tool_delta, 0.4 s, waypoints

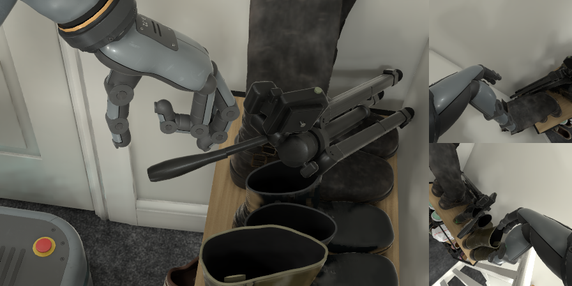R -32 514 402, -6 97 -22, 98 10 16, 60, tips 17 7 124, 27 83 125, 6 84 125, -13 40 67. L 106 429 751, 0 100 0, -99 0 14, 96, tips 17 13 122, 29 -106 124, 6 -107 125, -18 -107 121. Camera 944, 2 80 60, 100 -3 0

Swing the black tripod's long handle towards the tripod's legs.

R555479500507469464486t500510499i499490500m500490500r500500499 L500500500500500500500
